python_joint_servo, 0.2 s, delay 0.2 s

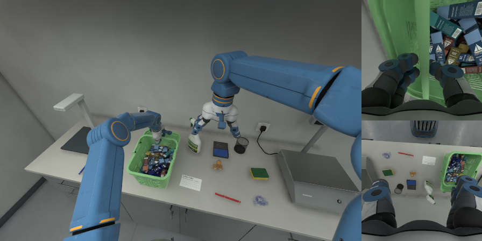R joints -20 26 13 84 -23 82 -52, 447 -25 1432, 0 0 -100, 0 100 0, 115, tips 0 -72 116, 15 70 117, -15 70 117. L joints 19 64 14 61 -42 40 11, 671 281 1099, 30 0 -95, -95 0 -30, 9, tips 0 16 116, 15 -15 117, -15 -15 117. Torso joints 438. Camera 65 18 1783, 75 16 -64, 21 -98 0
right.servo_j([-0.357, 0.461, 0.226, 1.472, -0.396, 1.429, -0.901])
right.gripper.move(0.115)
right.move_thumb(0.000, -0.072, 0.116)
right.move_index(0.015, 0.070, 0.117)
right.move_middle(-0.015, 0.070, 0.117)
left.servo_j([0.326, 1.112, 0.240, 1.066, -0.739, 0.701, 0.192])
left.gripper.move(0.009)
left.move_thumb(0.000, 0.016, 0.116)
left.move_index(0.015, -0.015, 0.117)
left.move_middle(-0.015, -0.015, 0.117)
torso.move(0.438)

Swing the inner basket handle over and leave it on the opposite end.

right.servo_j([-0.357, 0.459, 0.226, 1.479, -0.396, 1.424, -0.900])
left.servo_j([0.339, 1.029, 0.268, 1.165, -0.780, 0.701, 0.240])
left.move_index(0.015, -0.014, 0.118)
torso.move(0.440)
